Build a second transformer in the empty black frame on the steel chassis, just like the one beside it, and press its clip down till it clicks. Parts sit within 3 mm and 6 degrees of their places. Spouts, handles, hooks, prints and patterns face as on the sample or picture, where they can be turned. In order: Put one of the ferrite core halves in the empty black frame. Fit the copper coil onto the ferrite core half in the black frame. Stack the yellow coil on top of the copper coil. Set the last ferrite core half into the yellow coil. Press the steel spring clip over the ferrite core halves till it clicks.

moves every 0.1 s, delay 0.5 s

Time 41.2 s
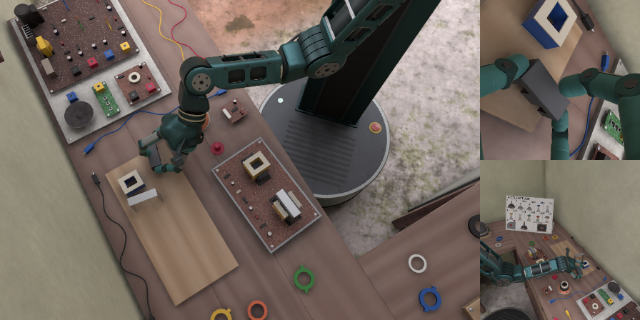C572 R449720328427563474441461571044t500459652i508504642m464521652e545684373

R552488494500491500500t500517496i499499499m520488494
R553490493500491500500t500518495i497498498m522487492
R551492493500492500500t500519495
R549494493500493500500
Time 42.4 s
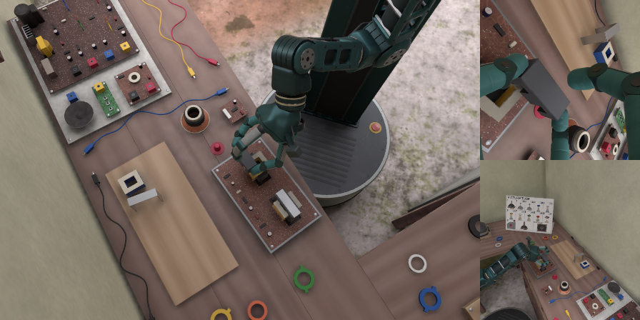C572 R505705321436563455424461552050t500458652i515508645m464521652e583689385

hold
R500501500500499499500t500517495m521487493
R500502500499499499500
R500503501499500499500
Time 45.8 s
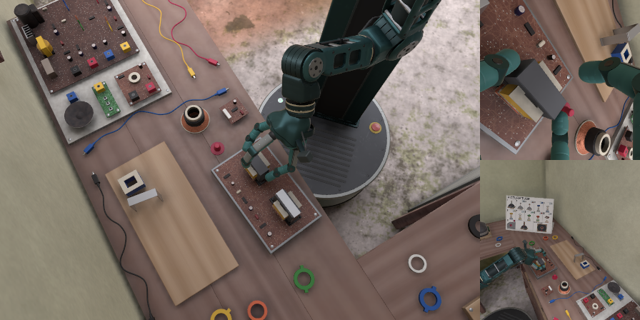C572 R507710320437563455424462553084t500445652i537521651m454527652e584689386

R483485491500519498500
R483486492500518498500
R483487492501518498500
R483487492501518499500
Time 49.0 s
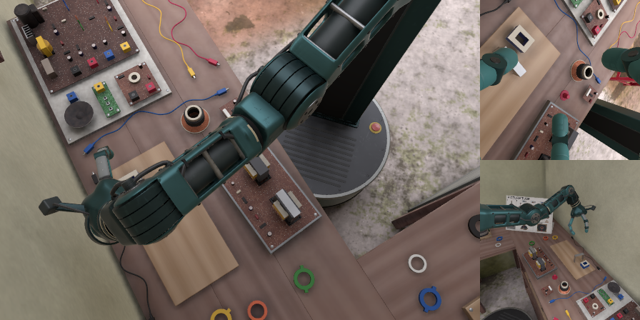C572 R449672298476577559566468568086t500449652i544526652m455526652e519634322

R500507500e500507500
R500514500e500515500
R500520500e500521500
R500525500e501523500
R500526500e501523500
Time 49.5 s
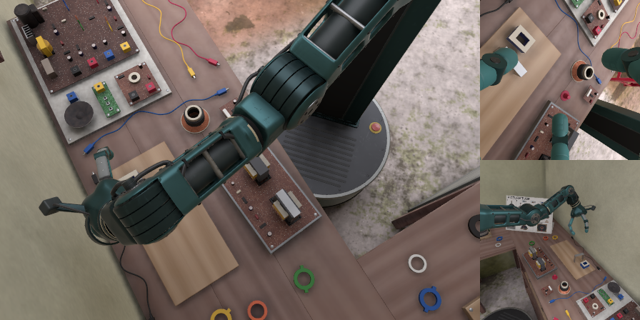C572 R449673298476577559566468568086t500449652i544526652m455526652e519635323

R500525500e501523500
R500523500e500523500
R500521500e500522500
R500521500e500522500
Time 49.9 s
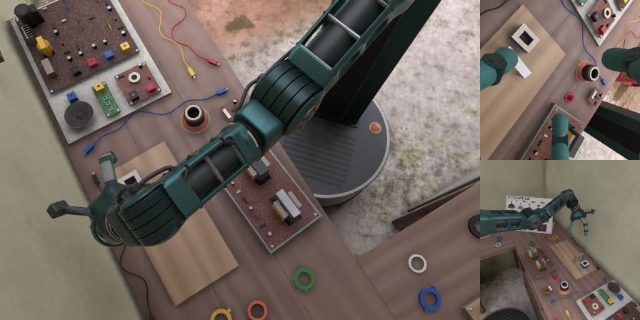C572 R449681298476577559566468568086t500449652i544526652m455526652e519643323

R500522500e500522500
R500522500e500522500
R500520500e500522500
R500517500e500521499
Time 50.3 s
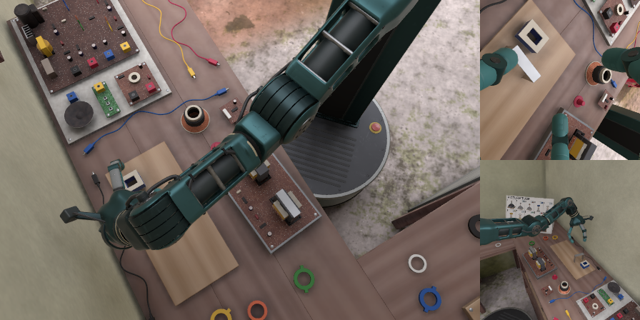C572 R449692298476577559566468568086t500449652i544526652m455526652e519653323

R500511500e500515499
hold
hold
R501500500
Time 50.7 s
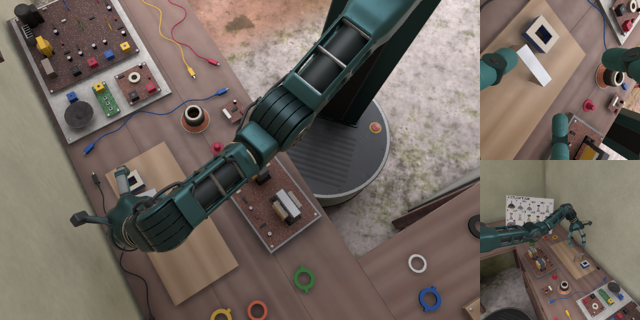C572 R449702298476577559566468568086t500449652i544526652m455526652e519662323

hold
hold
R498510505
R496520510
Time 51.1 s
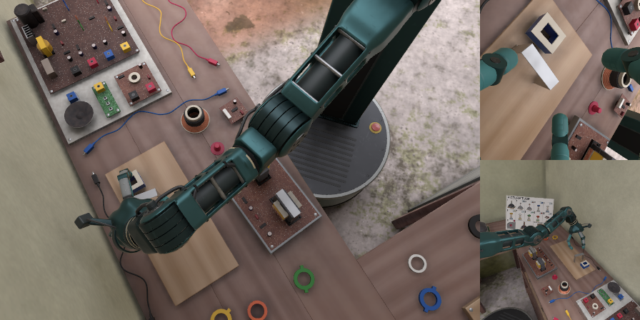C572 R448703298476577559566468568086t500449652i544526652m455526652e519666323

R495526513501500500500
R494526513
R496523511
R497516508
R498508504
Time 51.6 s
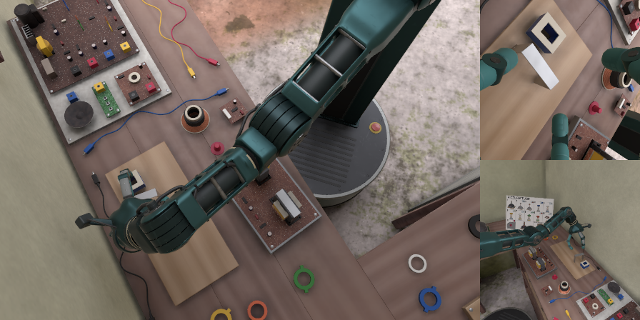C572 R448706299476577559566468568086t500449652i544526652m455526652e519669324

hold
hold
hold
Rt500506500i495497500m505497500
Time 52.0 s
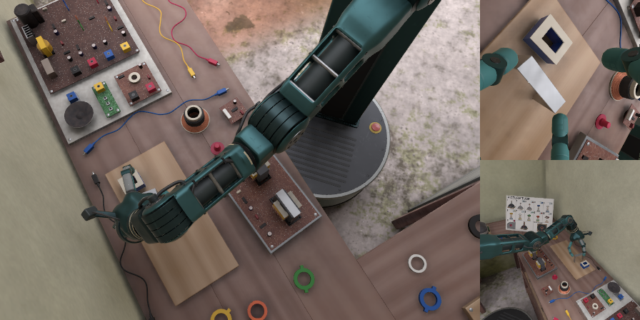C572 R446716304476576560566467568086t500449652i544526652m455526652e519674327

Rt500511500i490494500m510494500
Rt500512500i490494500m510494500
Rt500504500i490494500m502499500
Rt500505499i495497499m508496499
Rt500516496i484491495m522487494
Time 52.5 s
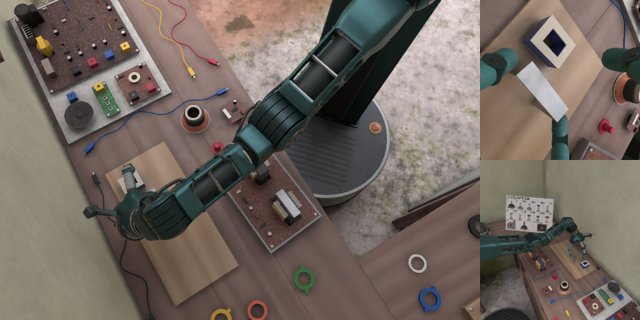C572 R446718305476576560566467568081t500452652i542524652m457525652e519674328

Rt500527491i473485487m535480486
Rt500530490i474485487m538479484
Ri485491492
Rt500528491i497498500
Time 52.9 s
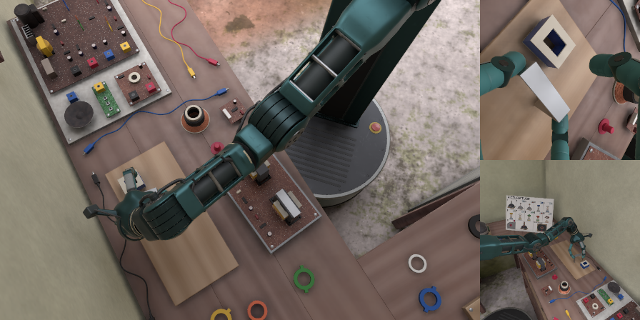C572 R446718305476576560566467568068t500456653i531518652m460523653e519674328

Ri502501503
hold
hold
R500499500
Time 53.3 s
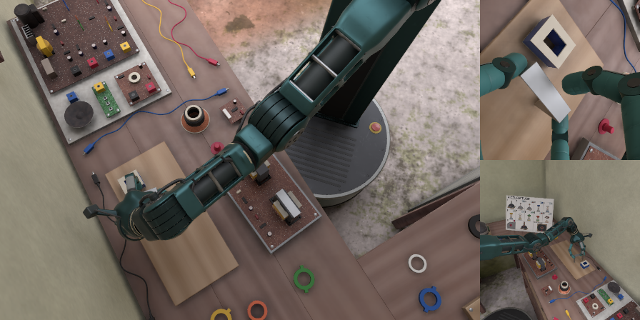C572 R446718305476576560566467568046t500457652i506503640m461523652e519674328

R500495500i499500500m537479485e500495500
R500489500e500489500
R500483500e500483500
R501479500e500481500
R501475500e500479500
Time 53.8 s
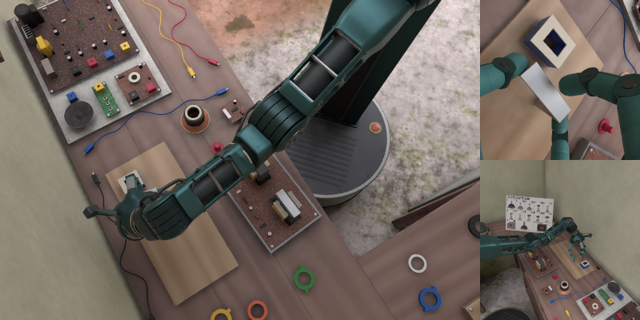C572 R446718305476576560566467568048t500457652i507504642m461523652e519674328

R500476500e500479500
R500479500e500480500
R500480500e500480500
R500481500e500480500
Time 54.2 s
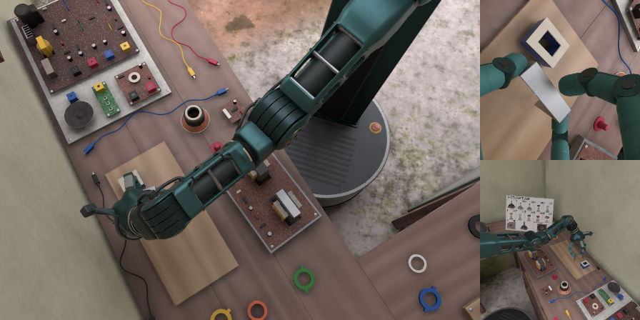C572 R446712305476576560566468568047t500457652i507504642m461523652e519668328

R500480500e500480500
R500481500e500481500
R500481500e500482500
R500482500m537480485e500482500
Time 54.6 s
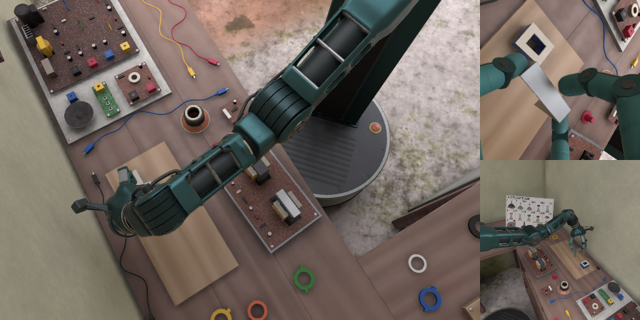C572 R446702305476576560566467568047t500457652i507504642m461523652e519659328

R500482500m537480485e500481500
R500482500m537480485e500481500
R500482500m537480485e500482500
R500483500m537480485e500483500
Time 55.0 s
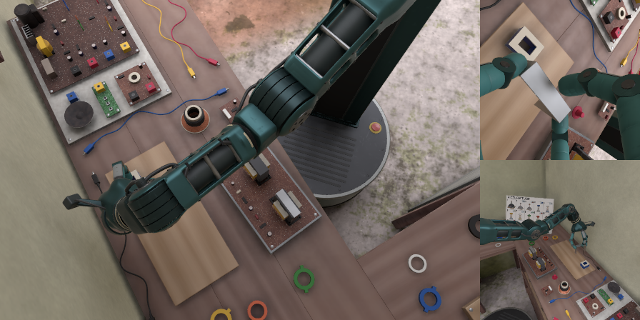C572 R446694305476576560566467568047t500457652i507504642m461523652e519650327

R500483500m537480485e500483500
R500482500m537480484e500483500
R501483500m537480484e501483500
R501481500m537480485e501482500
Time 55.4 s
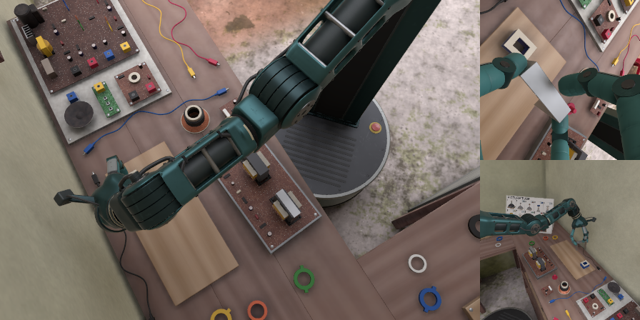C572 R446685305476576560566468568047t500457652i507504642m461523652e519642327

R500482500m537480485e500481500
R500482500m537480485e500481500
R500483501m537480484e500481501
R500486500m537480484e501482501
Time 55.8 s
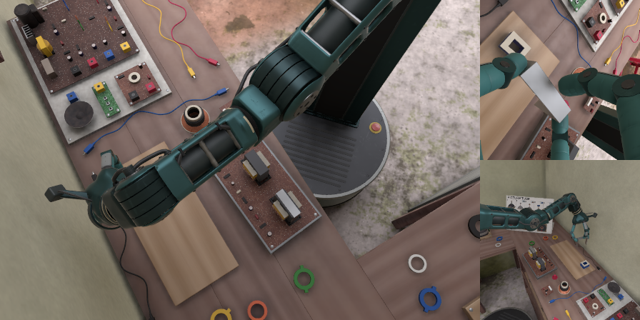C572 R446678305476576560566467568047t500457652i507504642m461523652e519635327

R500493500m537481485e500488500
Rm537481485
R500499500m537481484
Rm537481484
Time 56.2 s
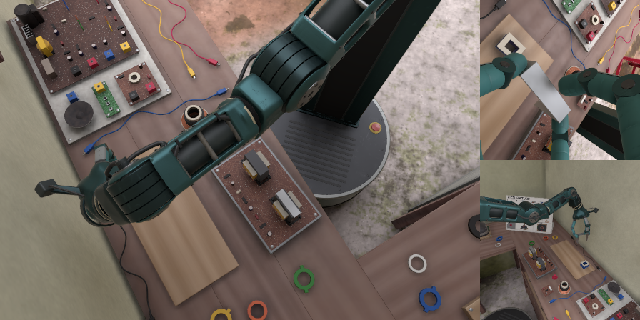C572 R446670305476576560566468568047t500457652i507504642m461523652e519627328

Rm538481484
Rm537481485
R503500501m537481485
R511501503m537481485
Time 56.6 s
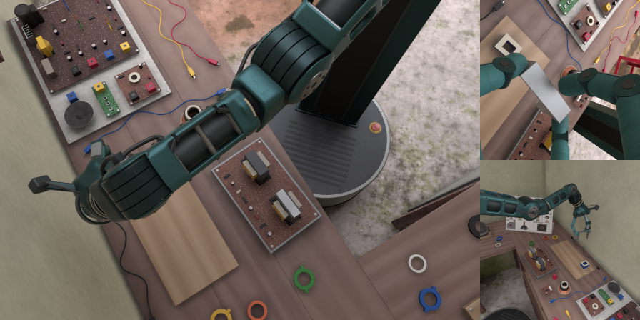C572 R446668305476576560566467568047t500457652i507504642m461523652e519624328

R519503505500498500500m538481485
R523506507500493500500m538481485
R525508508500488500500m538481485
R525509508500484500500m538481485
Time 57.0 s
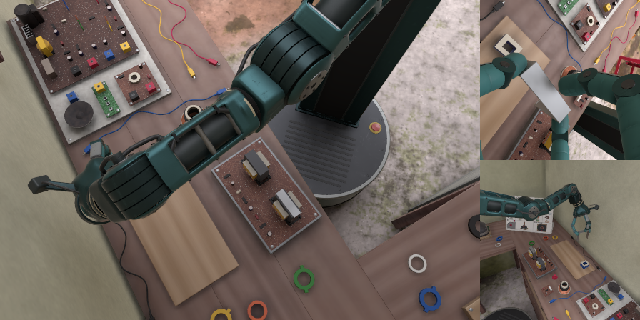C572 R446668305476576560566468568047t500457652i507504642m461523652e519625328

R523508507501483500500m538481484
R521508506501482500500m538481484
R519508506500482500500m538481485
R518509506500482500500m538481485
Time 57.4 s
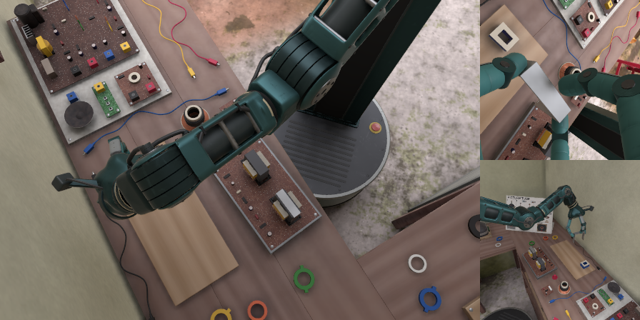C572 R455670307470577557558468575047t500457652i507504642m461523652e527639333

R517508505500482500500m538481484
R517507505500482500500m538481484
R516507505500482499500m538481484
R516508505501482499500m538481485
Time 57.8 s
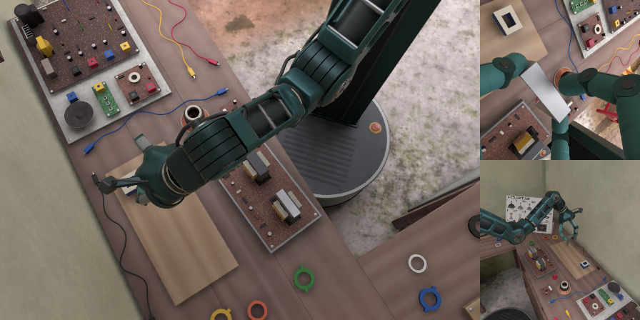C572 R464674310455576546536468588047t500457652i507504642m461523652e537652342

R515508504501482500500m538481485
R515508504500482500500m538481484
R516508504500482500500m538482484
R516508505500482499500m538482484
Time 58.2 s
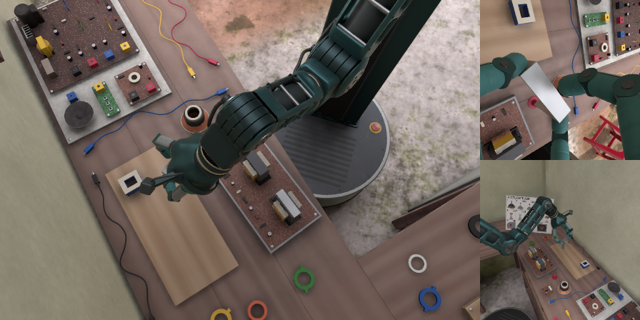C572 R472678312443577530508468594047t500457652i507504642m461523652e545660351

R516508505500482499500m538482484
R516508504500482500500m538482484
R517508504500481500500m538482484
R517508504500481500500m538482484
